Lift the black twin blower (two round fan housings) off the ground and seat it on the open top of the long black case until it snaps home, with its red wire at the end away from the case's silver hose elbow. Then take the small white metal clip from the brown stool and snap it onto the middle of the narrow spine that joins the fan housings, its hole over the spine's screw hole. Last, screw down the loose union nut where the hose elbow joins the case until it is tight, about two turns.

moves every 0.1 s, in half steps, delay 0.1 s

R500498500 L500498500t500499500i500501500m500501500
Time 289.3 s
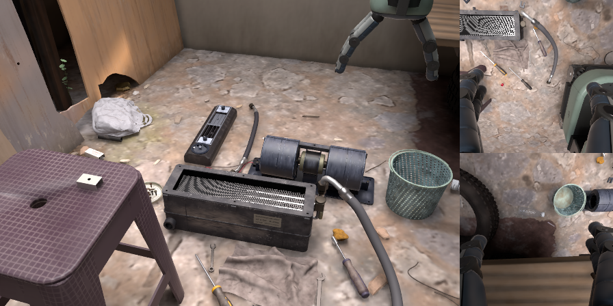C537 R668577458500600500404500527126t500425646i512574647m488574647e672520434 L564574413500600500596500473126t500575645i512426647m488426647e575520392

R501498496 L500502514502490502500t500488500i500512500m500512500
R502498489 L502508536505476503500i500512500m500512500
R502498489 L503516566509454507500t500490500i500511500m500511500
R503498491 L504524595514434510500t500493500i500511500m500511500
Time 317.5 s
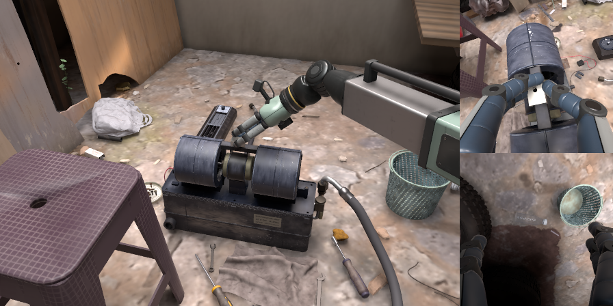C537 R668610456500600500404500527126t500425646i512574647m488574647e672553432 L502638453428568512541528587007t500516645i512501644m488483647e558593424

L502498500502502500500
L504498499506504499500
L504500499508504499500
L502502500506504499500
L500506500
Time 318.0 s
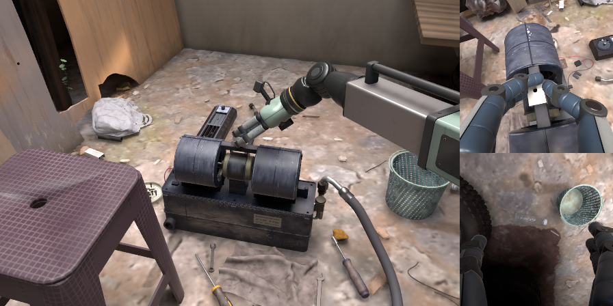C537 R668610456500600500404500527126t500425646i512574647m488574647e672553432 L503638453428568515542525587007t500516645i512501644m488483647e558593422

L500508500
L500510500
L502512500
L502514500t500492498i500501500m500512496
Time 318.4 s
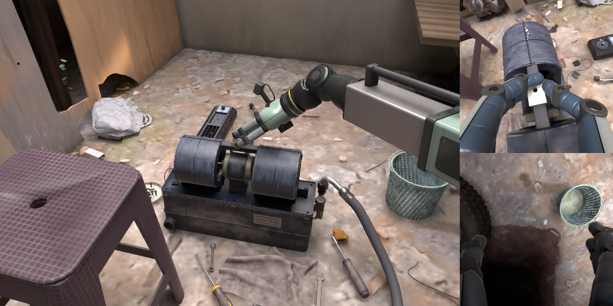C537 R668610456500600500404500527126t500425646i512574647m488574647e672553432 L503639453428568516543525587007t500516645i512501644m488484646e558594421

L500498500t500490496i500502499m500513495
Lt500494498i500499500m500510497
hold
hold
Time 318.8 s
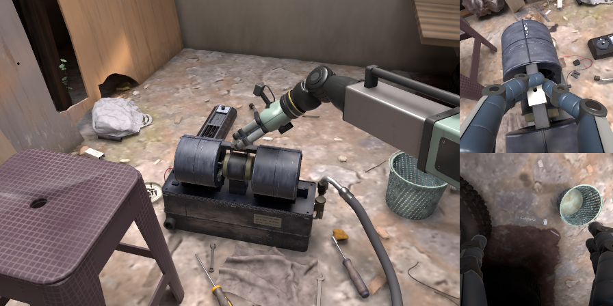C537 R668610456500600500404500527126t500425646i512574647m488574647e672553432 L503640453429568516543525587007t500516645i512501644m488483647e558594421

Lm500511496
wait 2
L502492498
L502484498
L502480498
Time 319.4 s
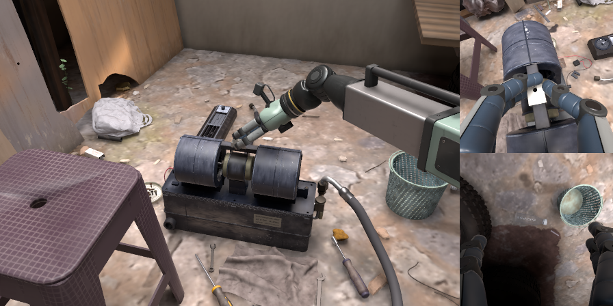C537 R668610456500600500404500527126t500425646i512574647m488574647e672553432 L503639453429568516543525587007t500516645i512500644m488483647e558593421

hold
L500492500
hold
hold
hold
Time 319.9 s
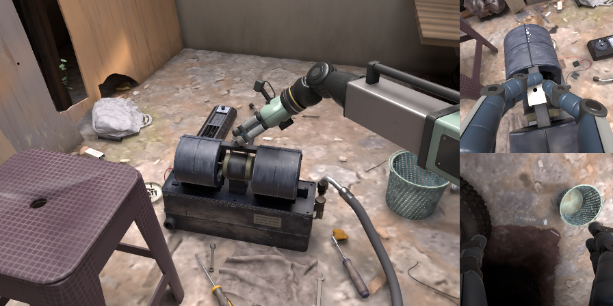C537 R668610456500600500404500527126t500425646i512574647m488574647e672553432 L503637453429568516543525587007t500516645i512500644m488483647e558592421

L500500500504498499500
L500504498508498499500
L498506498
L500508498
L500508500
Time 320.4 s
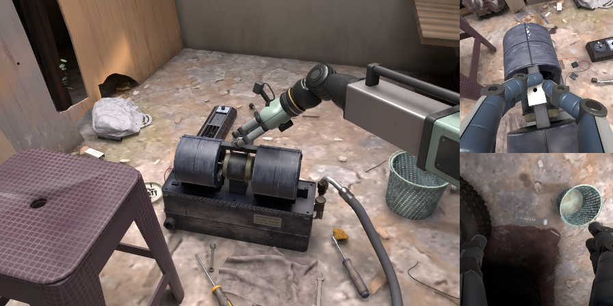C537 R668610456500600500404500527126t500425646i512574647m488574647e672553432 L502638453429568518542521588007t500516645i512500644m488483647e557593420

L500510500
L500510500
L500512500
L500512500
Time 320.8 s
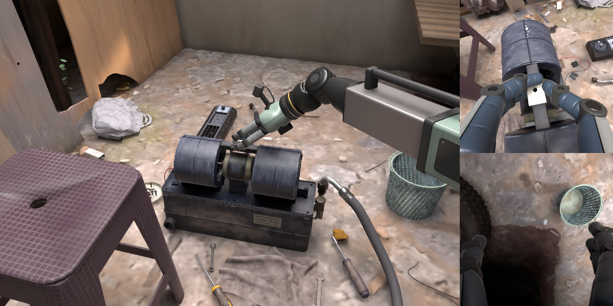C537 R668610456500600500404500527126t500425646i512574647m488574647e672553432 L502640453429568518542521588007t500516645i512500644m488483647e557595420

L500512500
L502512500
L502512500
Lt500492497i500502500m500512496
